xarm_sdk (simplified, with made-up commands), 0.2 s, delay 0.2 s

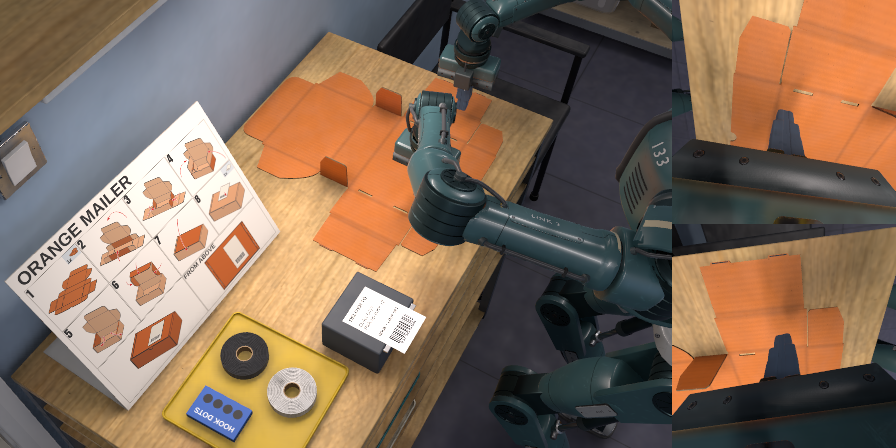R 497 -167 62, -1 -1 -100, -99 -12 1, 0. L 472 70 49, 2 1 -100, 100 0 2, 0. Base. Camera 160 909 1143, 30 -51 -81, -86 -51 0
right.set_servo_cartesian([497.4, -166.7, 62.3, 179.5, -0.5, -83.2])
right.set_gripper_position(0)
left.set_servo_cartesian([472.3, 70.5, 48.9, 179.1, -0.7, 90.2])
left.set_gripper_position(0)
base.move(0.0, 0.0, 0.0)

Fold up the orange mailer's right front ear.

right.set_servo_cartesian([436.9, -209.2, 23.9, 179.1, -0.3, -80.9])
right.set_gripper_position(2)
left.set_servo_cartesian([436.0, 70.3, 8.6, 179.4, -0.5, 90.2])
base.move(0.0, -0.1, 0.0)
